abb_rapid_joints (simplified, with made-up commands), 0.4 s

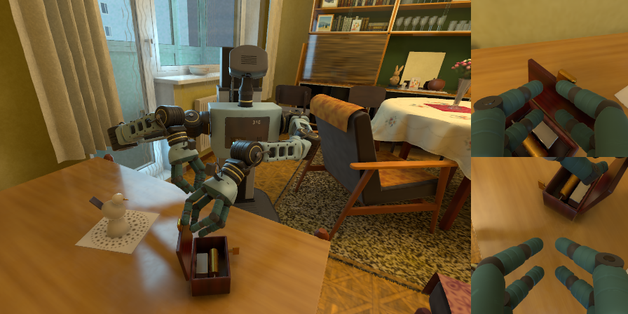R joints 55 76 -30 131 88 -84 111, 446 -239 691, 48 27 -84, 49 -87 0, 12, tips 19 -14 131, 19 14 131, -19 14 131, -19 -14 131. L joints 88 -11 -76 53 65 -46 107, 617 -236 695, 53 -64 -56, -77 -64 0, 13, tips 19 14 131, 19 -15 131, -19 -14 131, -19 14 131. Torso joints 286. Camera 1021 -229 1053, -89 18 -42, 18 98 4
T_ROB_R: MoveAbsJ [54.7,75.8,-30.4,130.6,87.8,-83.5,111.2], v10, fine, tool0;
T_ROB_R: g_MoveTo 11.7;
T_ROB_R: Set_thumb [18.6,-14.1,131.3];
T_ROB_R: Set_index [18.6,13.8,131.2];
T_ROB_R: Set_middle [-18.6,14.1,131.2];
T_ROB_R: Set_ring [-18.6,-14.1,131.3];
T_ROB_L: MoveAbsJ [87.7,-10.8,-75.6,52.6,65.2,-45.7,106.7], v10, fine, tool0;
T_ROB_L: g_MoveTo 12.8;
T_ROB_L: Set_thumb [19.1,14.2,130.9];
T_ROB_L: Set_index [18.6,-14.8,131.3];
T_ROB_L: Set_middle [-18.6,-14.3,130.9];
T_ROB_L: Set_ring [-18.6,14.3,130.9];
Set_torso [286.1];

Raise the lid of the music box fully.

T_ROB_R: g_MoveTo 12.0;
T_ROB_R: Set_thumb [18.6,-14.3,131.4];
T_ROB_R: Set_index [18.6,14.5,131.6];
T_ROB_R: Set_middle [-18.6,13.6,131.1];
T_ROB_R: Set_ring [-18.6,-13.8,131.2];
T_ROB_L: MoveAbsJ [87.9,-11.1,-76.0,52.3,65.3,-45.4,107.1], v10, fine, tool0;
T_ROB_L: g_MoveTo 13.0;
T_ROB_L: Set_thumb [19.4,14.9,131.0];
T_ROB_L: Set_index [18.6,-15.3,131.0];
